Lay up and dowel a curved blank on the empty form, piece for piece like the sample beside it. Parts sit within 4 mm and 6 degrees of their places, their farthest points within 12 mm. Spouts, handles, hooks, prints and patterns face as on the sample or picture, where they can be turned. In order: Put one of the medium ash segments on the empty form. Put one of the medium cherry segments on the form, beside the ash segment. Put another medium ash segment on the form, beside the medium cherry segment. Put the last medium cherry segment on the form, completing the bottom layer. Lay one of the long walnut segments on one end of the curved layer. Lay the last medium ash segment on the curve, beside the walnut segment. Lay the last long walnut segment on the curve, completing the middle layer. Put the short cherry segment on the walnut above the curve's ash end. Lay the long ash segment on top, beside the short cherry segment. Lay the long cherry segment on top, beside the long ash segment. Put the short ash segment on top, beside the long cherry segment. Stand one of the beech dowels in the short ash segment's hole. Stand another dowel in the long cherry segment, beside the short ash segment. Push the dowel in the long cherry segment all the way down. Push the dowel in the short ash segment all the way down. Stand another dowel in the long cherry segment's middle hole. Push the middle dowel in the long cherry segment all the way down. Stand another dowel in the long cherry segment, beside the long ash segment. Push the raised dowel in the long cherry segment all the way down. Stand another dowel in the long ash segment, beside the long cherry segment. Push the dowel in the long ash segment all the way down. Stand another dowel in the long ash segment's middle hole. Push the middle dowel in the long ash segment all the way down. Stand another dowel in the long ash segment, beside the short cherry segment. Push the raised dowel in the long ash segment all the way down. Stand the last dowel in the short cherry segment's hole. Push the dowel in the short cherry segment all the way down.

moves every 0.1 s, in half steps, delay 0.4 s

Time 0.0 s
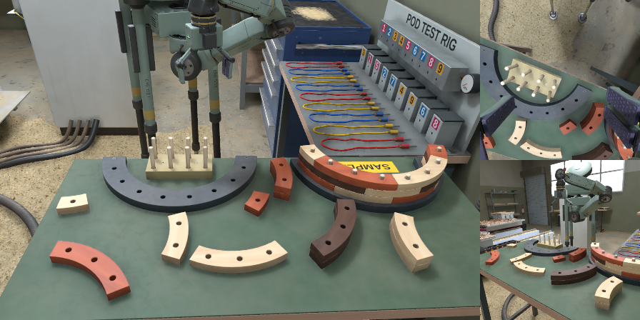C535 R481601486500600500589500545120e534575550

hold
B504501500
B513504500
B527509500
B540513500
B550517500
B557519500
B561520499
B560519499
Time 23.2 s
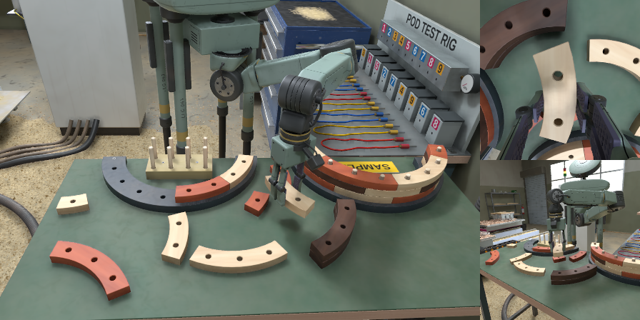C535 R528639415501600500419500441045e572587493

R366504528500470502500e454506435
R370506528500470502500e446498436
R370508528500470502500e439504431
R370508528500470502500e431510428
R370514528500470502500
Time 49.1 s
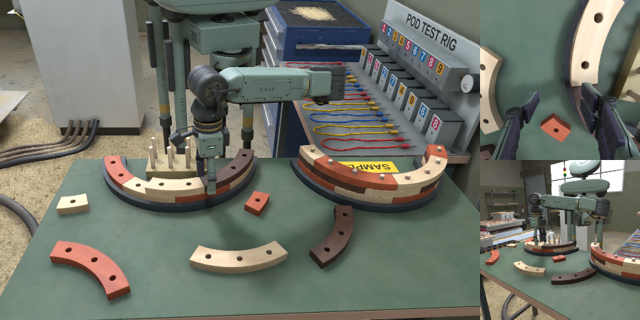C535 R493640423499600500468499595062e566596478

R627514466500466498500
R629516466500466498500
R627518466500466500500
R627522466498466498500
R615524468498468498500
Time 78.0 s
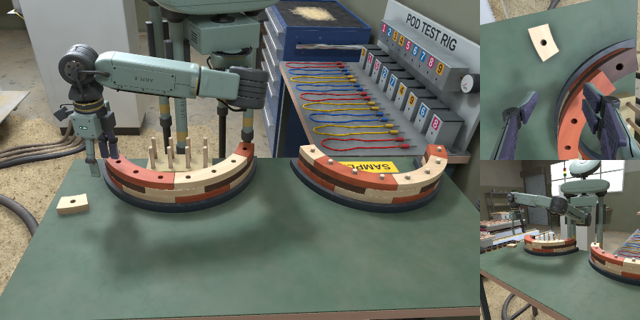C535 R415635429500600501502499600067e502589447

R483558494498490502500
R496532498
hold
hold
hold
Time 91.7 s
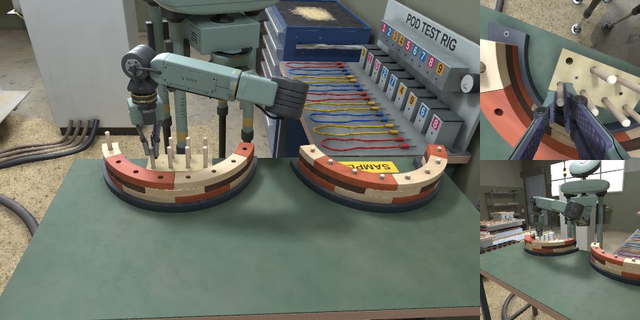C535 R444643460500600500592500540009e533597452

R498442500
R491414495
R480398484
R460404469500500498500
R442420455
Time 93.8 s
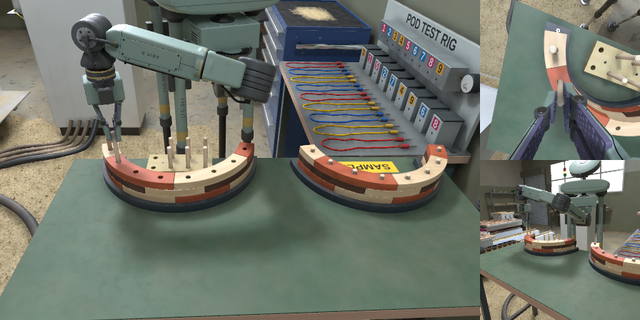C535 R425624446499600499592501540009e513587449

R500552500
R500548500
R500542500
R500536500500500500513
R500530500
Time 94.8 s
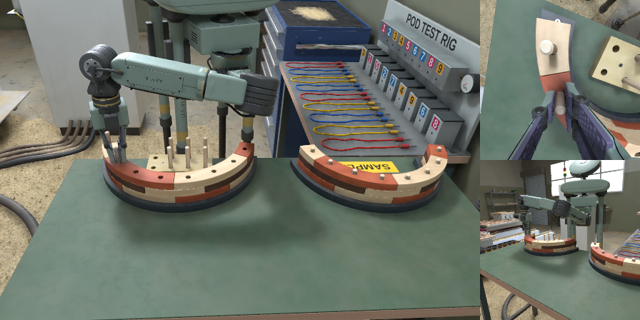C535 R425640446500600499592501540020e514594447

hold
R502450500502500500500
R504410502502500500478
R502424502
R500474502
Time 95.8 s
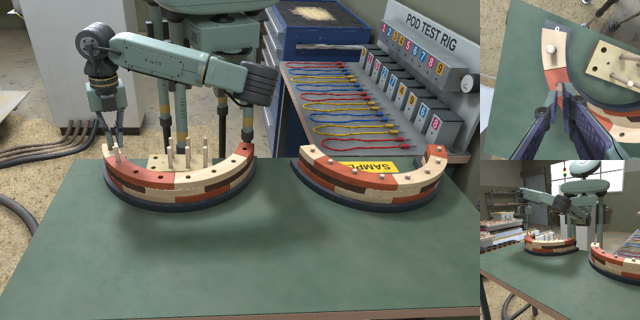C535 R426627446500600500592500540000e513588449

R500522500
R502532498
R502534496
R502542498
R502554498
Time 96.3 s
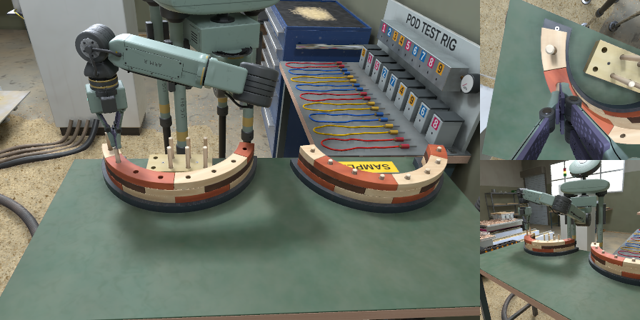C535 R426629446500600500592500540000e514589449

R504556498
R504552498
R504542498
R504540498
R504538498503500496500
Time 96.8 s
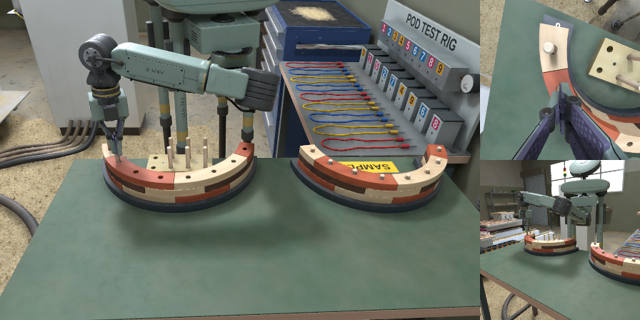C535 R426634446499600499592502540000e515592448

hold
R504538498
R504546498
R504554498
R504558498
R504560498
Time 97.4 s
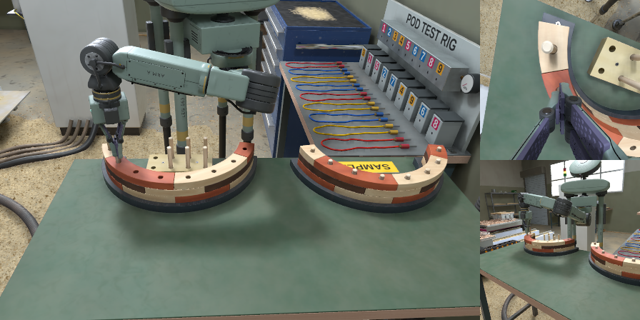C535 R426635446499600499592502540000e515592448

R504556498
hold
hold
R502516500
R500482504
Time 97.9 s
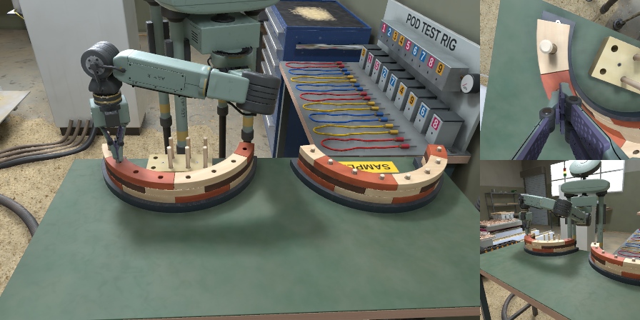C535 R426638446498600499592502540000e515593447

R492436517
R480400535
R464416555
R455452564
R464496555
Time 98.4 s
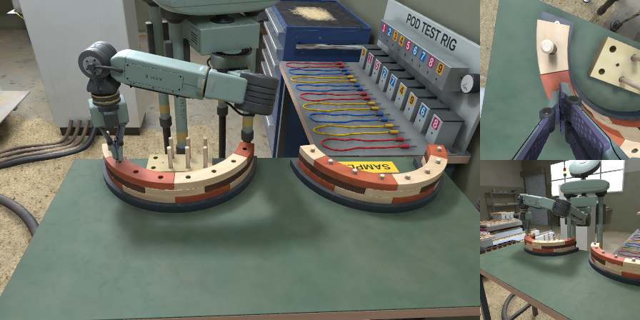C535 R425632447500600500592500540000e513590448

R478524535
R492536515
R497532504
R500530500
R500532500
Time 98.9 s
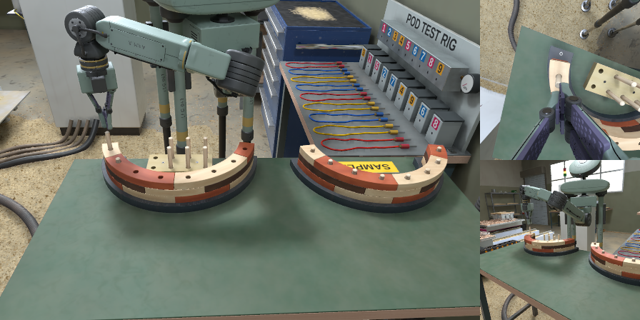C535 R417623460500600500592500540000e504583450

R500542500
R500546498
R502544498
R502542498
R502540498
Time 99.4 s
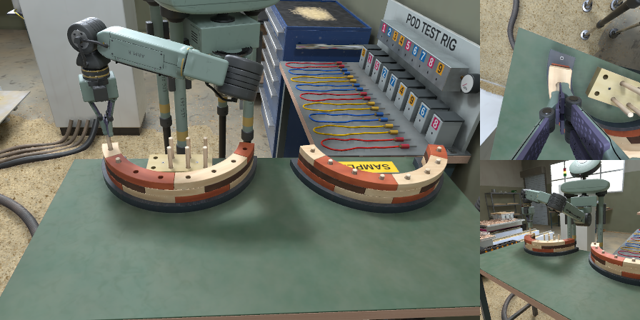C535 R416630461500600500592500540000e504586449

R502542498
R502540498
hold
hold
hold
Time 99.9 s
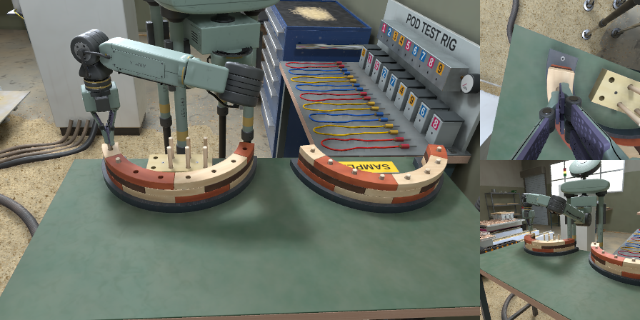C535 R416635461499600499592501540000e505588448

R502534498
R502538498
R503542496
R503542496
hold
hold
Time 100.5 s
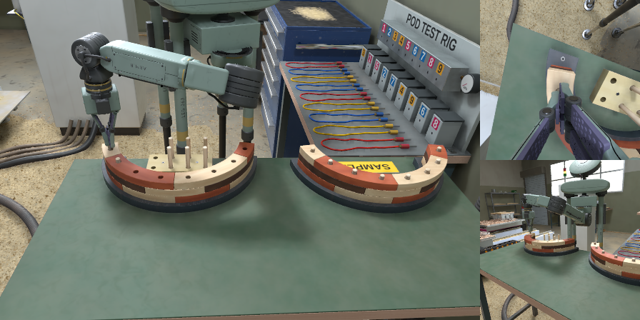C535 R416637461499600499592501540000e505589447

R502514498
R504492502
R523474507
R546460515500500500530
R576464525
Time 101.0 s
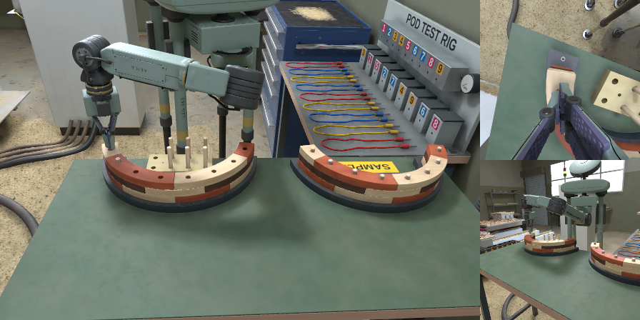C535 R416638460499600500592501540000e505590447

R597474533
R609486537
R611494537
R603506534
R586514530
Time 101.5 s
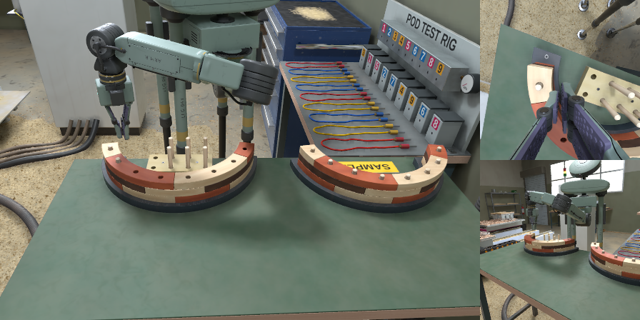C535 R430630465499600500592501540012e518587451

R557522521
R534526512
R515520504
hold
hold
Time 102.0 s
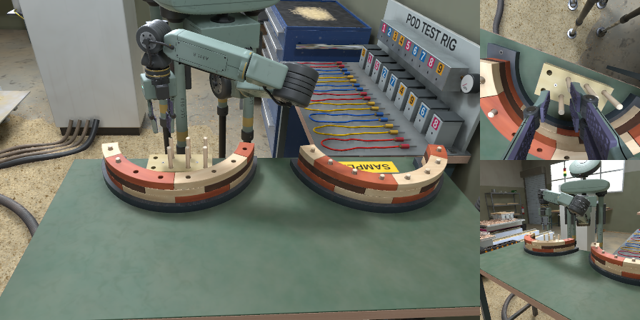C535 R454632473499600500592501540030e541592458

hold
R500518500
R500536500
R500542500
R500532500500500500470
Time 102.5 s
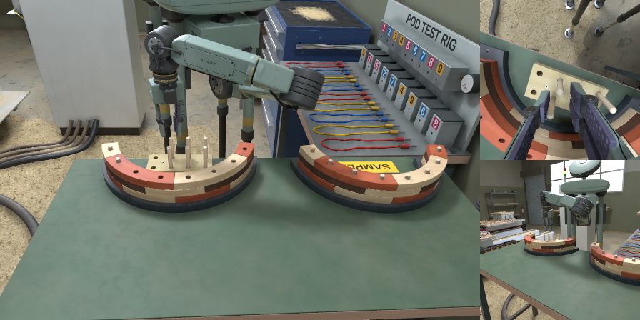C535 R456634474500600500592500540030e543594458

R500518500
hold
hold
hold
hold
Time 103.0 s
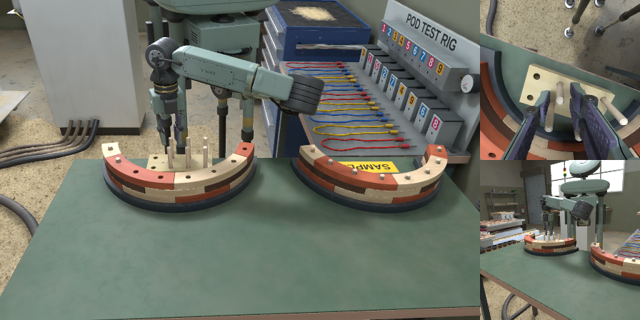C535 R456642474500600500592500540025e543597457

hold
hold
R500496500
R500466500
R500430498
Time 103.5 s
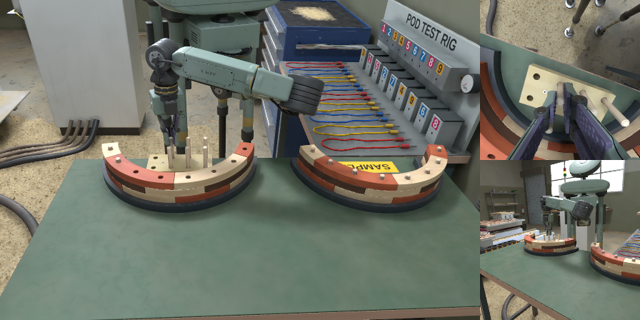C535 R456642474500600500592500540009e543597457

R495396489
R489380475
R478384448
R466402421
R455442399
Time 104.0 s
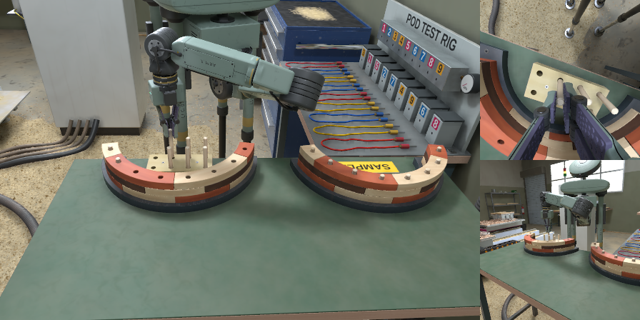C535 R455630473500600500592500540009e542592459

R449478381
R452514385
R458534400
R469542427
R481540456e489510491
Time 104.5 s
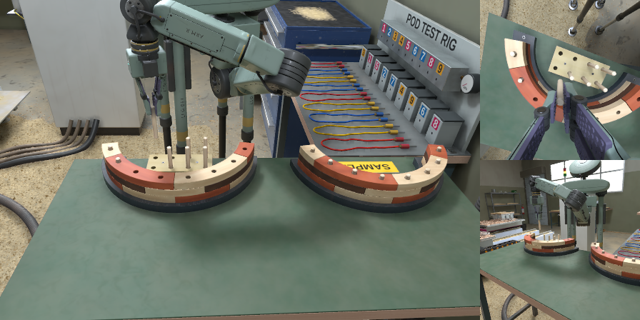C535 R446609452500600501592499540009e529584456

R491528479e500502500
hold
hold
hold
R500514500
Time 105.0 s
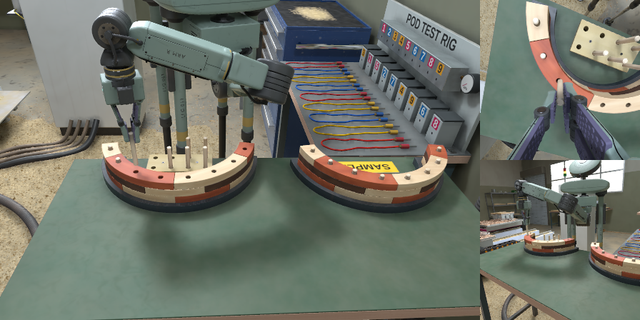C535 R439618436500600500592500540009e523587452

R500528500
R500536498
R498536498
R500536500
R500536500
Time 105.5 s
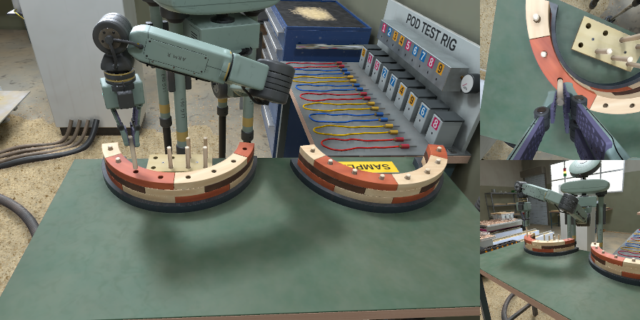C535 R439621436500600500592500540009e524588452

R500538500
R500536500
R500536500
R500534500
R500530500
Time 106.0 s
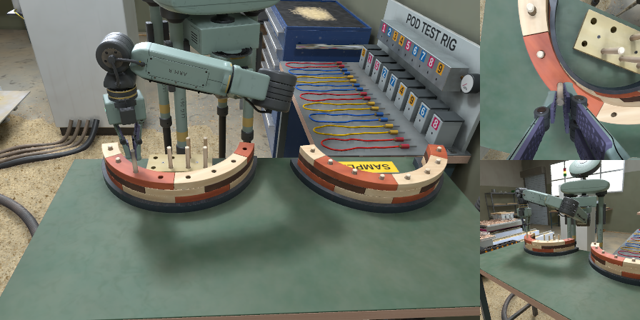C535 R439630435500600500592500540009e525593450

R500530500500500498513
R500526500
R500516500500500500500
hold
hold
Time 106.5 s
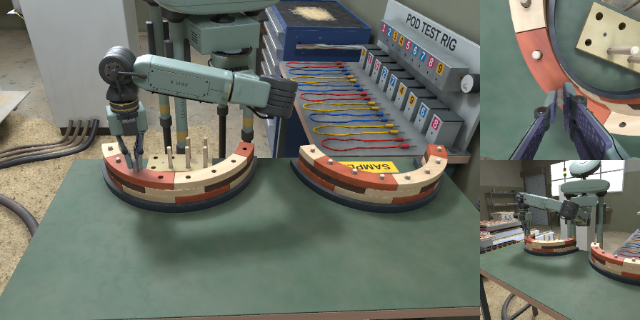C535 R439637436500600500592500540009e526596450

hold
hold
hold
R502464500
R504434502500500500478
R502444502
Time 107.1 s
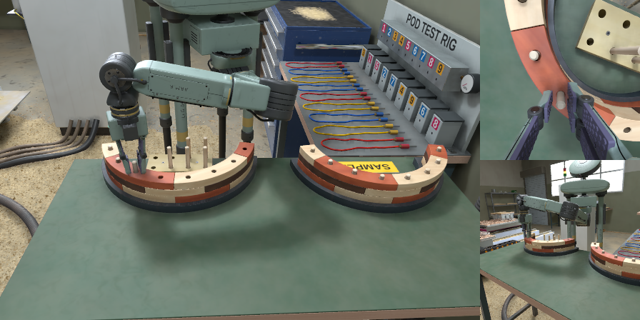C535 R439639436500600500592500540022e526597450

R500480502
hold
hold
hold
R500502500
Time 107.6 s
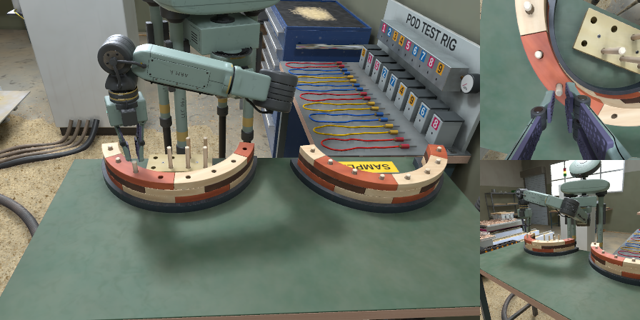C535 R440629436500600500592500540008e525592451

R500512498
R500524500
R502532500
R502534498
R502540498
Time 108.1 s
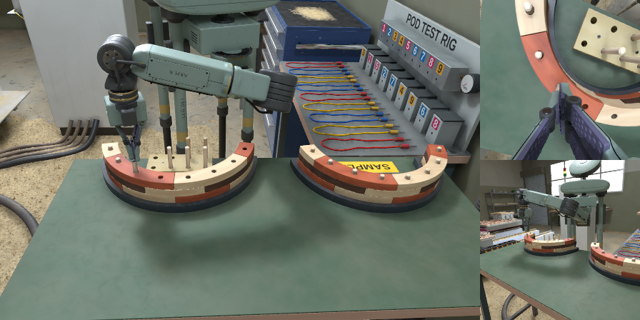C535 R440630436500600500592500540000e525593451

R502542498
R502538500
hold
hold
hold
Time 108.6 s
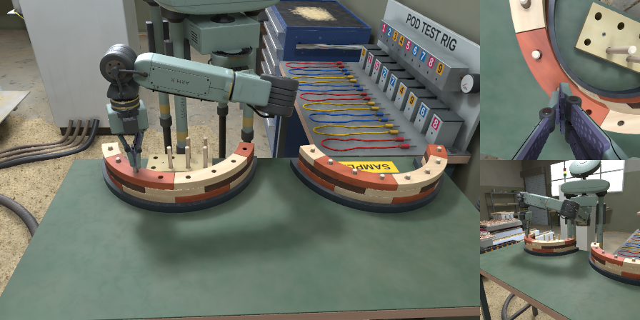C535 R440636436499600499592501540000e527595450

R504530498
R504534498
R504538498
R502536498
R502534498
hold
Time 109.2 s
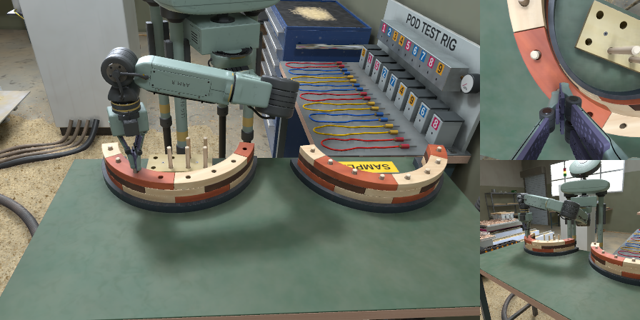C535 R440637436499600499592501540000e527596450

hold
R502510500
R504486503
R515468522
R528454545500500500530
R545462571
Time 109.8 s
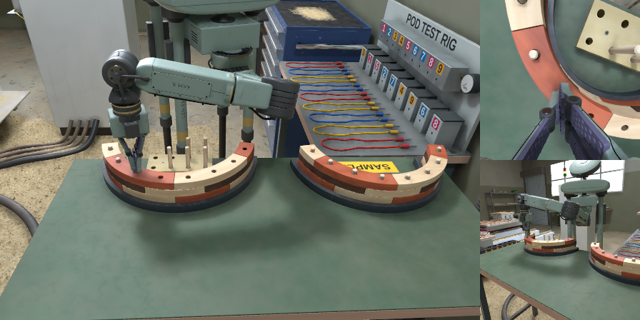C535 R440638436500600499592501540000e527596450

R559478588
R559496590
R552510576
R535524554
R518528530
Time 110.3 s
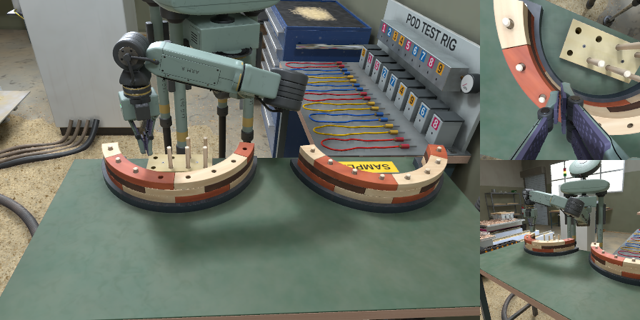C535 R448630449500600499592500540009e536592455

R508522513
hold
hold
hold
R500518500
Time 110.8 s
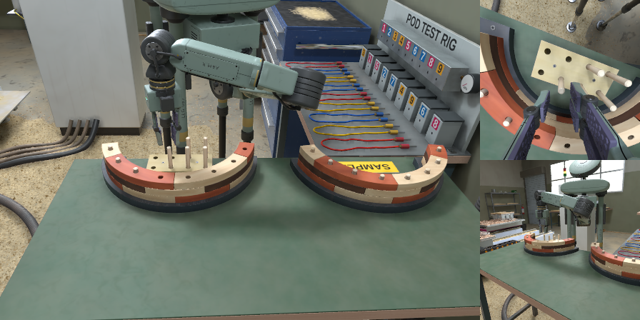C535 R456634461500600499592500540030e544594459

R500536500
R500540500
R500532498500500500470
R500518500
hold
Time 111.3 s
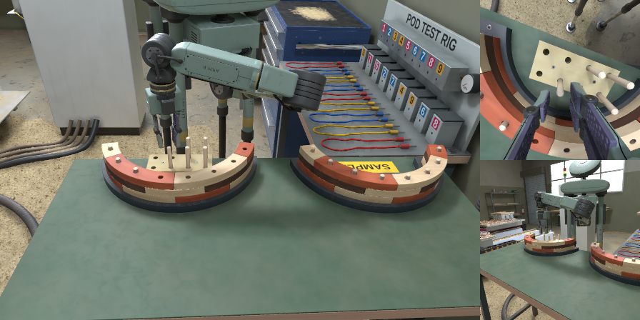C535 R457638461500600500592500540030e545596459

R500500500
hold
hold
hold
hold
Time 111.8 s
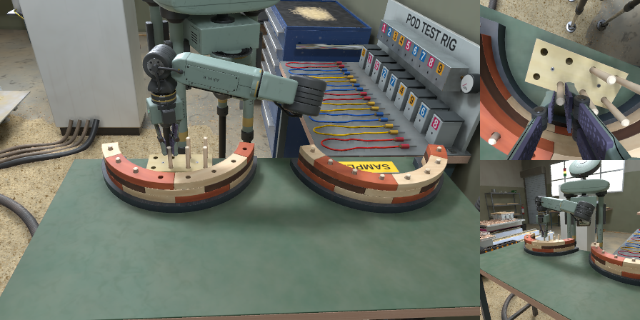C535 R457642461500600500592500540010e545598458

R500496500
R500470500
R500440496
R499412478
R499402456
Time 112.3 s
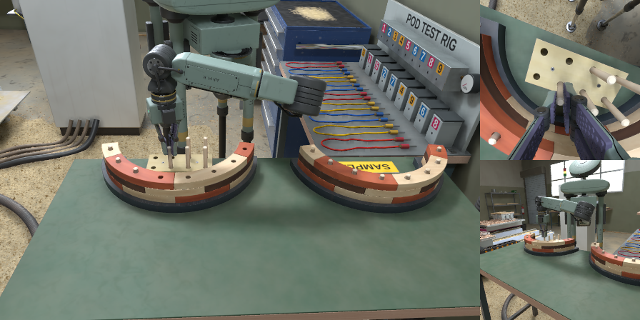C535 R457642461500600500592500540009e545598458

R499412426e484442514
R498430403e481450510
R499454395e478474499
R499482405e476498487
R499506428
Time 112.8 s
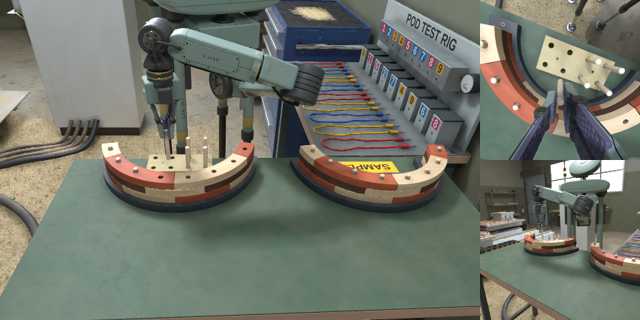C535 R456621453500600500592500540009e542588460

R500520454
R501518476
hold
hold
hold
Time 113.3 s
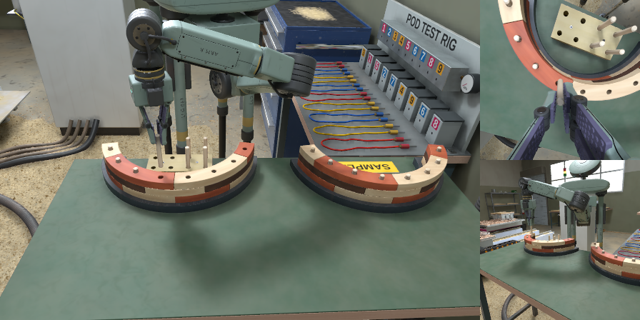C535 R456617432500600500592499540009e537586458

R498516500
R498530500498500500500
R498536498
R500534500
R500536500
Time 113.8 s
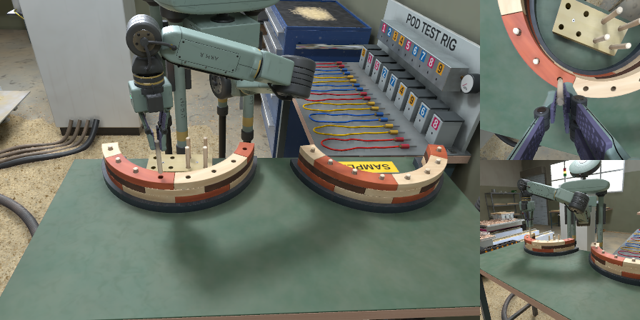C535 R456619431500600500592500540009e537587458

R500538500
R500538500
R500538500
R500536500
R500538500
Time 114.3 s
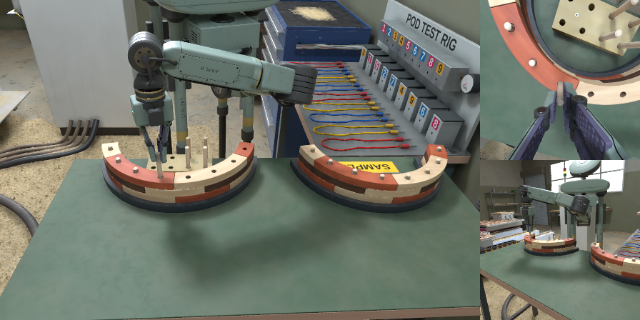C535 R456628430500600499592500540009e539591457

R500542500
R500542498502500500512
R500530498
hold
R500498502
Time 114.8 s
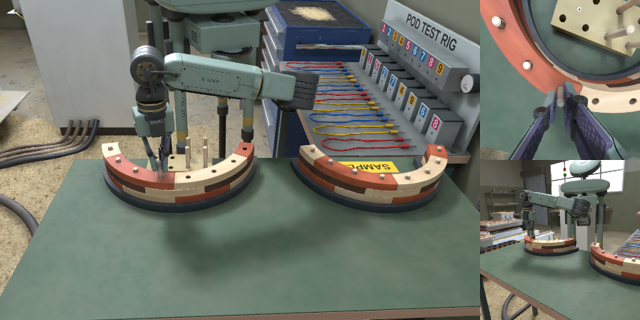C535 R456635431500600499592500540010e540595456

hold
hold
R502448500
R502406502502500500478
R500422504
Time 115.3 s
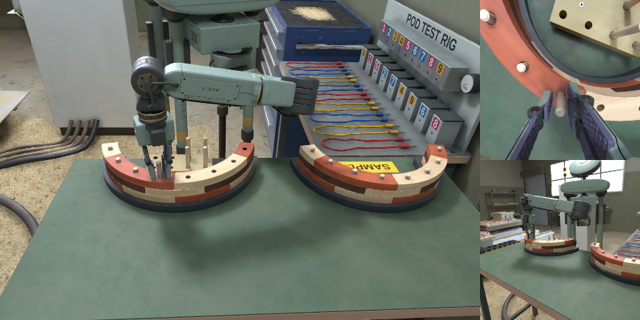C535 R456639431500600499592500540022e540597456

R498472502
hold
hold
hold
R500502500
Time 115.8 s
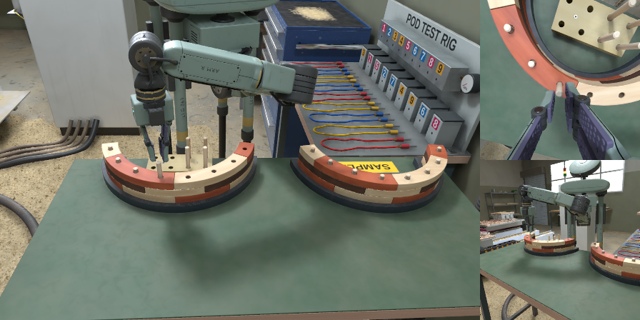C535 R456626431500600500592500540007e539590457

R502512500
R502524500
R502532498
R502536498
R502544500
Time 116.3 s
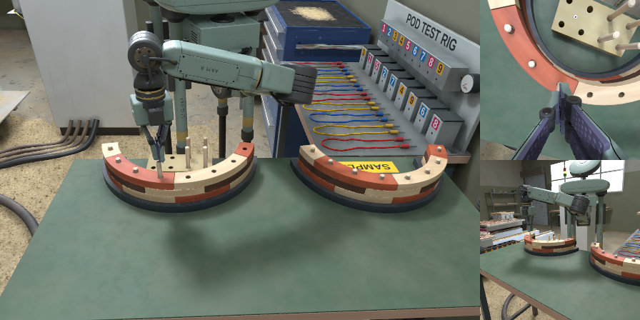C535 R456627431500600500592500540000e539591457

R502550498
R502548500
R502540500
R502538500
hold
